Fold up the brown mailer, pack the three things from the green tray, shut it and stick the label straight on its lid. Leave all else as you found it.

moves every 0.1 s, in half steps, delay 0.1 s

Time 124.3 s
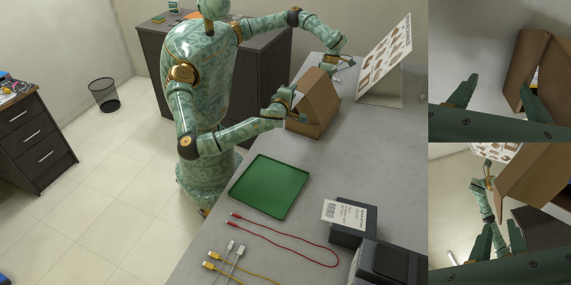C541 R556651487554515583492599487026e458663435 L602689537481595474442468425071e584630617

R526452508403502487500
R539466517402494491540
R552482526400486497540
R562494535402482503540e608366558
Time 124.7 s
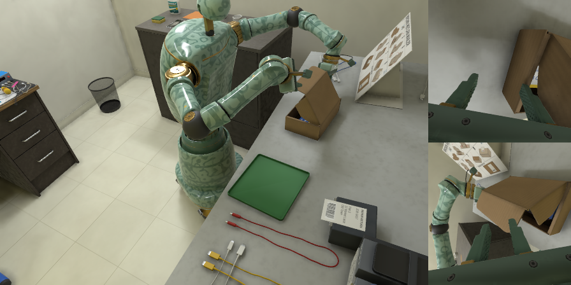C541 R562641489556561555502566425046e467639433 L602689537481595474442468425071e584630617

R565500541403476511530e614364586
R559502542404470519500e608372614
R548506552408466527500
R534508559417466532500
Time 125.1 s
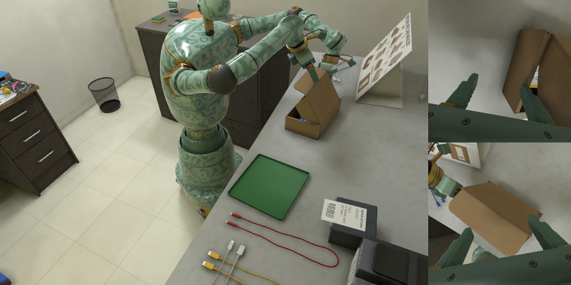C541 R574641498542591509517501402092e491611451 L602689537481595474442468425071e584630617

R522510560442476526500
R512512555469486516500
R506510532
hold
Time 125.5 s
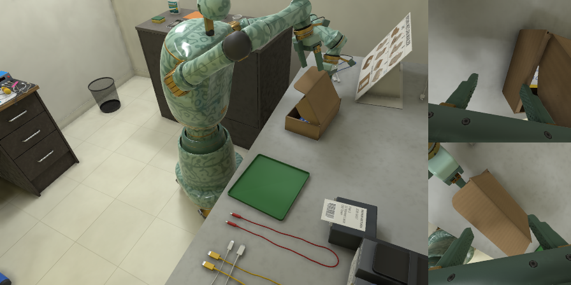C541 R578642510527594479534470411092e505598478 L602689537481595474442468425071e584630617

hold
hold
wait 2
R504502498
hold
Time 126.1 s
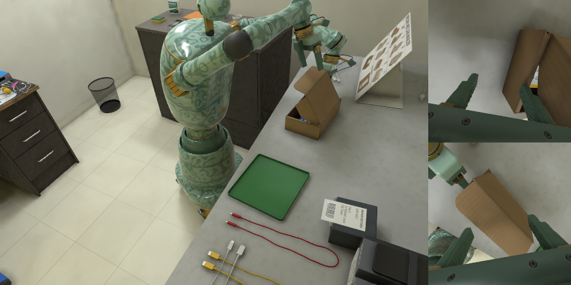C541 R578643510527594480534471411092e505598479 L602689537481595474442468425071e584630617

hold
hold
R509512491498502500500
R515524483 L500522502
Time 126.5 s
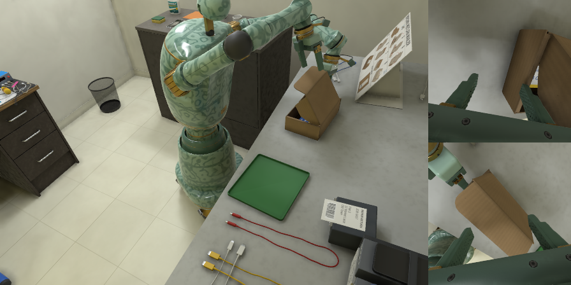C541 R579643510528594480534471411092e506598479 L602689537481595474442468425071e584630617

R511530489496502498500
R502530498491502491500
R492536505483500481500
R487542509480500474500
